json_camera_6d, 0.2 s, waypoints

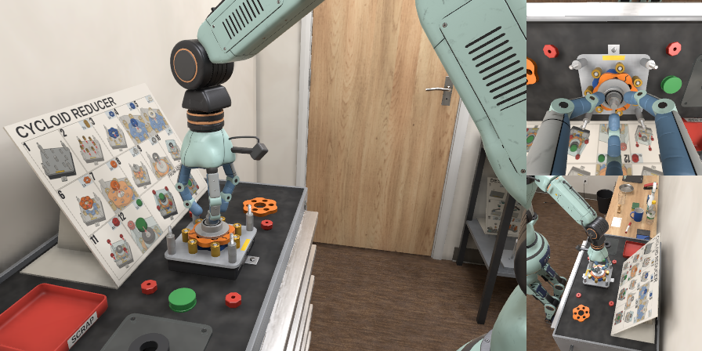R -93 60 716, 0 93 37, -69 27 -67, 33, tips 0 -24 147, 22 12 147, -21 12 147. Base. Camera 1380, 0 -93 -37
{"arm": {"position": [-0.093, 0.060, 0.716], "rotation": [0.723, 0.253, -0.643, -0.691, 0.270, -0.671], "gripper": 0.033, "thumb": [0.000, -0.024, 0.147], "index": [0.022, 0.012, 0.147], "middle": [-0.021, 0.012, 0.147]}, "base": [0.000, 0.000, 0.000]}

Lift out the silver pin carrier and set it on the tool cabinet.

{"arm": {"position": [-0.093, 0.067, 0.718], "rotation": [0.723, 0.254, -0.642, -0.691, 0.270, -0.671], "gripper": 0.033, "thumb": [0.000, -0.024, 0.147], "index": [0.022, 0.012, 0.147], "middle": [-0.021, 0.012, 0.147]}, "base": [0.000, 0.000, 0.000]}
